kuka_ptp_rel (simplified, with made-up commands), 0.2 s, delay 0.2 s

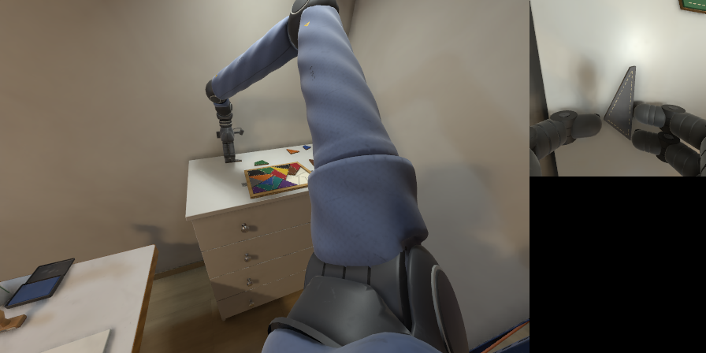R joints -38 141 10 86 -52 41 -19, 791 -620 13, -1 1 -100, -79 61 2, 32, tips 0 -28 158, 15 26 160, -15 26 160. Torso joints 545. Base. Head -51 32. Camera 112 -76 433, 53 -66 -53, -78 -63 0

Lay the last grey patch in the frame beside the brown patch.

GRIP(31.4)
